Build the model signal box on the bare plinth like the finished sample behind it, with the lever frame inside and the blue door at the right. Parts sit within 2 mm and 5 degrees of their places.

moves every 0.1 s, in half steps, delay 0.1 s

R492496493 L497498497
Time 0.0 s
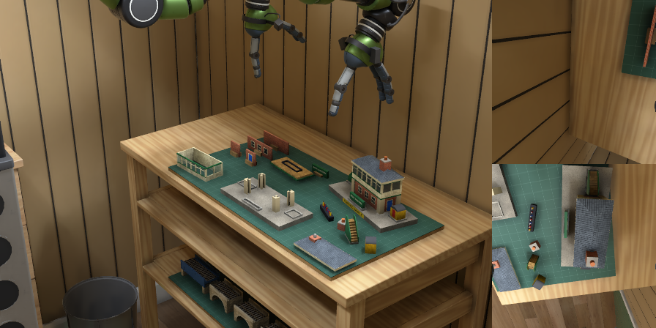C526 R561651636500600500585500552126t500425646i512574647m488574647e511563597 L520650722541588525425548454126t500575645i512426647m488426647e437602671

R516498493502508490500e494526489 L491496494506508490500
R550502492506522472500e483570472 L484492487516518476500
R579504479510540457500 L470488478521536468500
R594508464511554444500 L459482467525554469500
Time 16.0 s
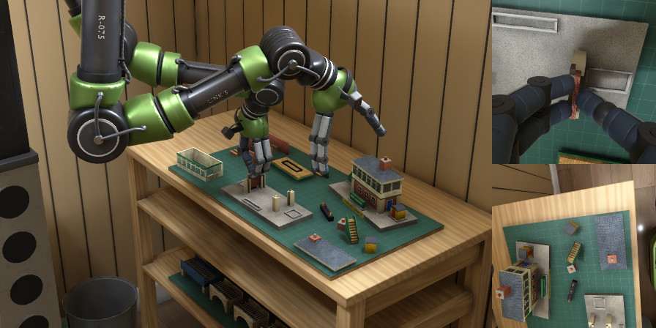C526 R547648573530595498418525448126t500425646i512574647m488574647e435625549 L503696647505600494442508581000t500510645i512493646m488493646e427617640

hold
hold
R501506503497480501500t500504500i500496500m500496500 L497498501t500496499i500503499m500503499
R507514505495456502500t500512500i500488500m500488500 L497496501t500499500i500501500m500501500
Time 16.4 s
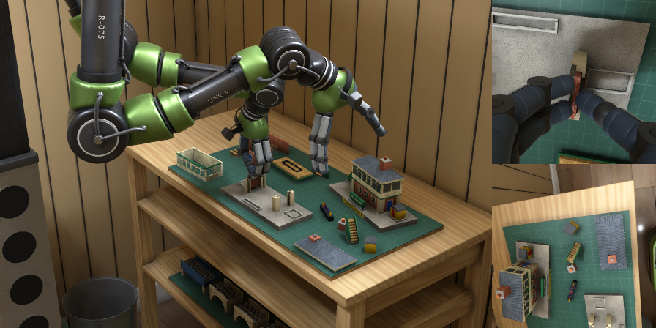C526 R547648573530595498419525447126t500426646i512573647m488573647e435625549 L503696646505600494442508581000t500510645i512493646m488493646e427617640

R512526509494434504500 Lt500501500i500499500m500499500
R517534511492422503500t500511499i500489499m500490499 L497492503498498499500t500502500i500498500m500498500
R518540514492414503500t500511500i500489500m500489500 L494476510498490493500t500503500i500497500m500497500
R518544514490410503500t500511500i500489500m500489500 L489460522499476487500t500504500i500495500m500496500
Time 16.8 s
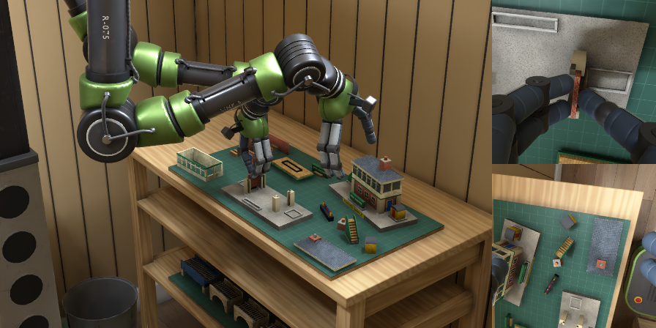C526 R549653574527596505444520419099t500441646i512557647m488558647e441626551 L503695647506600493441509580005t500512645i512491646m488490647e427617640

R518546514491408501500t500512500i500488500m500488500 L480460540501454477500t500505500i500493500m500493500
R518548514490408498500t500511500i500489500m500489500 L474468554499436470500t500504500i500494500m500494500
R518548514490410498500t500511500i500488500m500488500 L469480567497422469500t500503500
R518550514491410496500t500512500i500488500m500488500 L469486574495414470500
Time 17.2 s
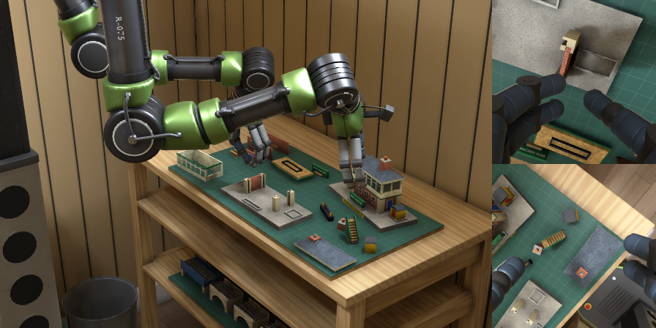C526 R553661576522597512490514402072t500455646i512544647m488544647e453627552 L501690654521598497422519560016t500517645i512484646m488484647e417621643

R518552514490410494500t500512500i500488500m500488500 L468490578492410471500i500499500m500499500
R518556514490410492500t500512500i500488500m500488500 L468492578489410474500
R516556513491412484500t500505500i500497500m500496500 L469494580485408479500
R515556512494412478500t500510498i500492499m500492499 L471494581483408483500
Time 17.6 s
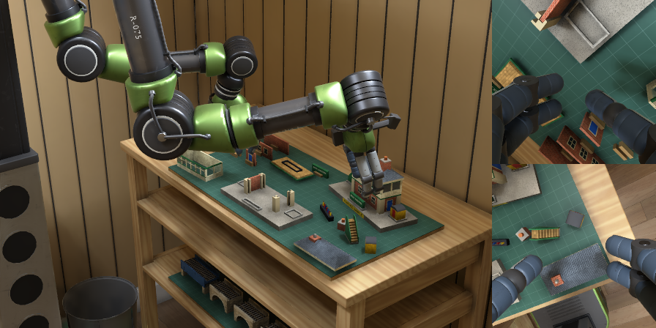C526 R556670579519597516538508408046t500468646i512531647m488531647e465625552 L497688667535594505407534515018t500518645i512483647m488483647e409624646

R512556513495414470500t500504500i500496500m500496500 L471494581481408488500
R514556514493416467500t500504500i500495500m500495500 L470496583478408491500
R514558514493416469500t500511497i500491498m500491498 L470496583477408493500
R516558515489414472500t500501500i500498500m500498500 L470498583476408495500
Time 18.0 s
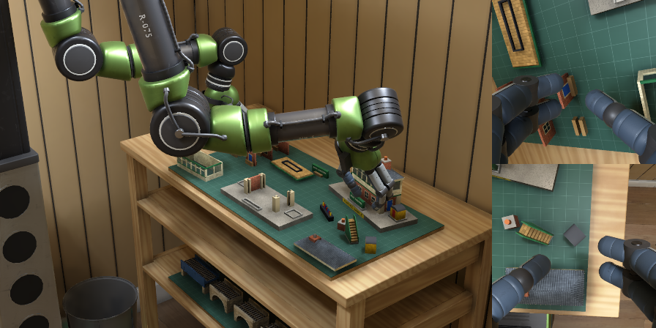C526 R559680581526594523576495435033t500475645i512525646m488525646e471624553 L493688680536593513415538464018t500518645i512483647m488483647e407624649

R516562513487414478500 L472498582475408497500
R516566513488418487500 L472500582474408501500
R513570510488436508500 L472500582473410504500
R508568507487458527500 L472502582470410510500
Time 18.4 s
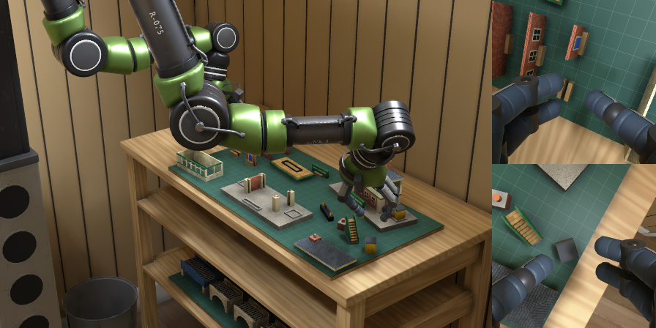C526 R562691583522593528595486474034t500474645i512525647m488525647e481621555 L489688693528595516444530423018t500518645i512483647m488483647e408623655

R505548504489480528500 L475502580471412514500
R499526502 L476502579469412518500
L476502579470412521500
L474504578472412521500
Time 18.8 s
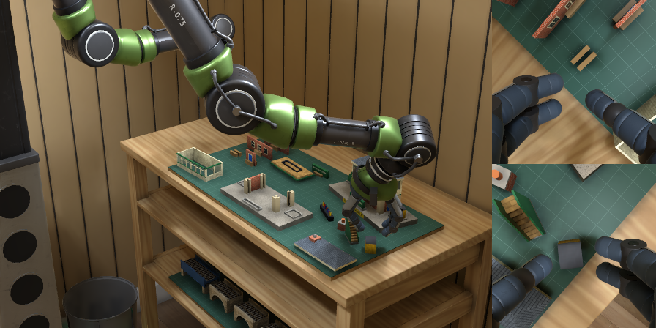C526 R562697583508596525598496483034t500474645i512525647m488525647e493616557 L485689706513599510485512402018t500518645i512483647m488483647e413620664

L472506577476412518500
L472508577481412516500
L474510572487416510500
L478512562492426505500
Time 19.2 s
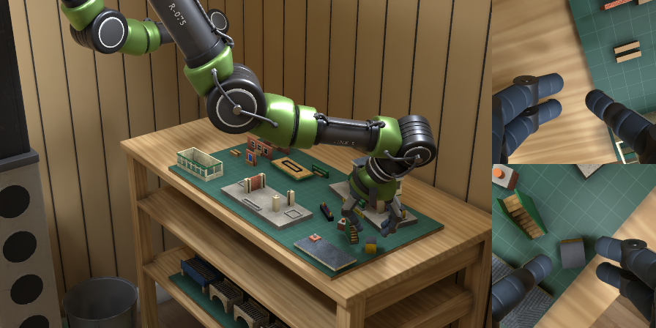C526 R562697583508597525598496483034t500474645i512525647m488525647e493616557 L481690718500600501532501405018t500518645i512483647m488483647e416616673

L483508543497450501500
hold
L494500509
L497500501501496498500
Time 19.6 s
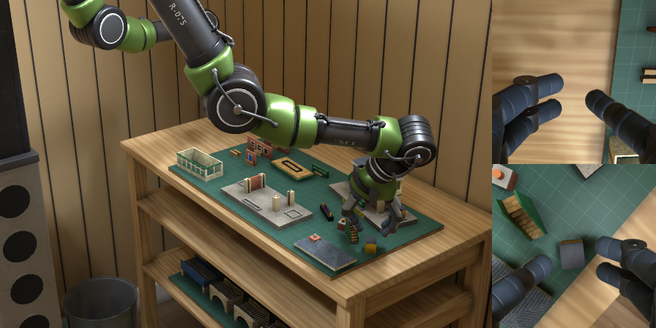C526 R562697583508597525598496483034t500474645i512525647m488525647e493616557 L479691723500600500552500414018t500518645i512483647m488483647e414616675

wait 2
L498498499500500500500
hold
R500498500
hold
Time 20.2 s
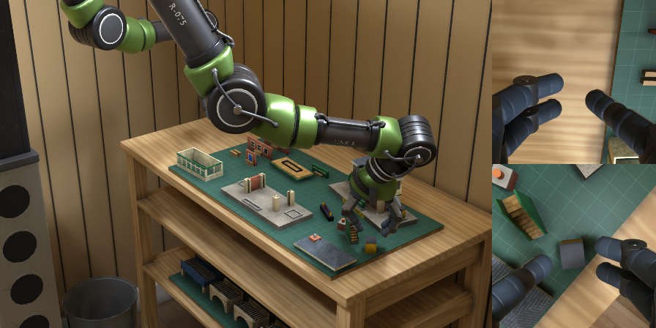C526 R562697583508597525598497483034t500474645i512525647m488525647e493616557 L479691723500600500552500415018t500518645i512483647m488483647e414616675

hold
hold
R496514499500498500500
R496530499500496500500
R496542499
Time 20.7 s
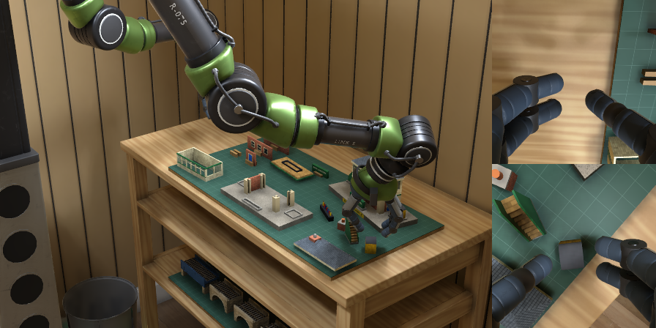C526 R562698583508597525599497483034t500474645i512525647m488525647e494616557 L479691723500600500552500415018t500518645i512483647m488483647e414616675

R496542499
R498534499500498500500
R498526499
hold
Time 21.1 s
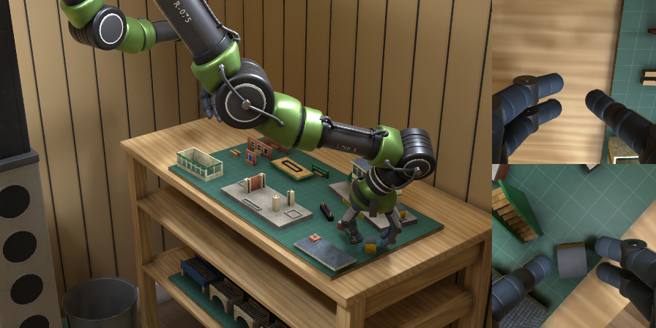C526 R562705583507597525599497485034t500474645i512525647m488525647e497614557 L479691723500600500552500415018t500518645i512483647m488483647e414616675

hold
hold
hold
hold
Rt500504500i500495500m500495500
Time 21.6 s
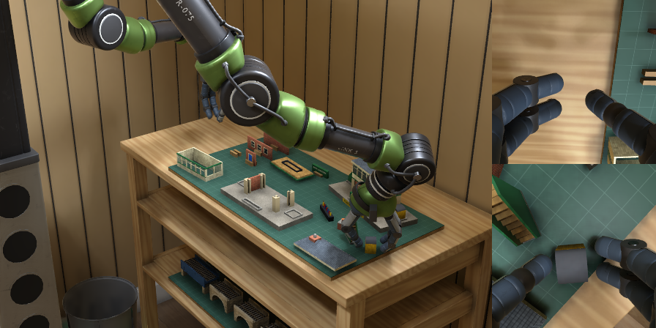C526 R562706583507597525599497485034t500474645i512525647m488525647e498613557 L479691723500600500552500415018t500518645i512483647m488483647e414616675

hold
Rt500505500i500495500m500495500
Rt500504500i500495500m500495500
Rt500504500i500495500m500495500
Rt500501500i500499500m500499500
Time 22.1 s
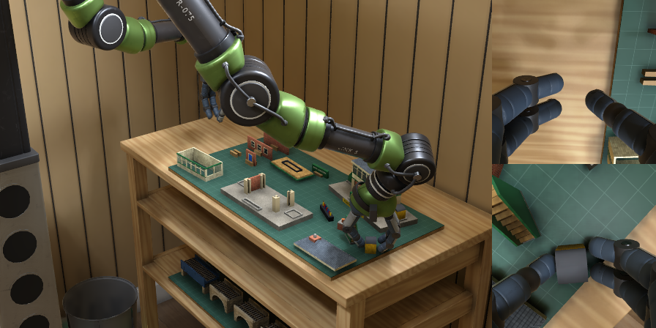C526 R562706583507597525599497485022t500479645i512519647m488519647e498613557 L479691723500600500552500415018t500518645i512483647m488483647e414616675

Rt500504499i500497499m500497499
Rt500506498i500496498m500496498
R496484499501500498500
R496460499503500493500t500506498i500495499m500495499
R496436500505498481500m500496499
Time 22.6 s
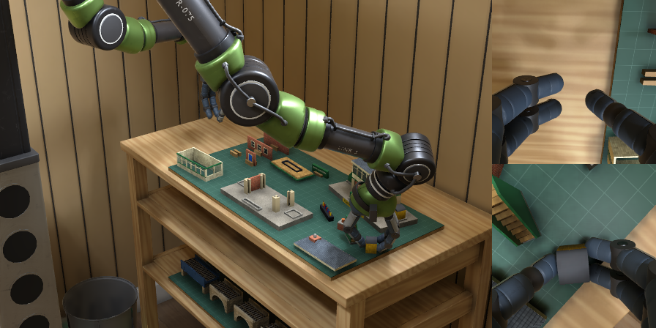C526 R562705583507596525599496485018t500481645i512517646m488517646e496614557 L479691723500600500552500415018t500518645i512483647m488483647e414616675

R492420499511496461500
R486418503513486449500
R477430508507462449500
R472448517498440456500
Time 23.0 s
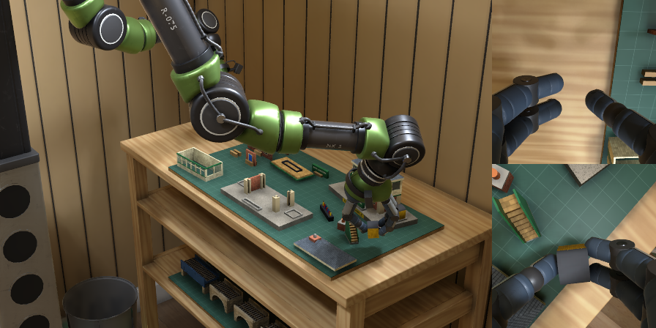C526 R562694583525592531597478488018t500482645i512517647m488517646e478622555 L479691723500600500552500415018t500518645i512483647m488483647e414616675

R470468523487422467500
R468484526482414476500
R469490529477412482500
R468492528474410485500
